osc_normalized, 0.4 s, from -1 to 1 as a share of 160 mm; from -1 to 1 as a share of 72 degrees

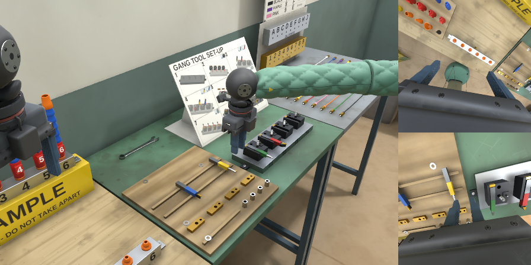R 592 -591 950, -1 0 -100, -30 -95 0, 24. L 744 6 1207, 0 0 -100, 0 -100 0, 110. Camera 350 268 1559, 33 -78 -53, -92 -40 0

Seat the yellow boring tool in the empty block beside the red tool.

[0.115, 0.150, -0.113, 0.000, 0.000, 0.001, 0.56, -0.002, 0.006, 0.001, 0.000, 0.000, 0.001, -1.00]
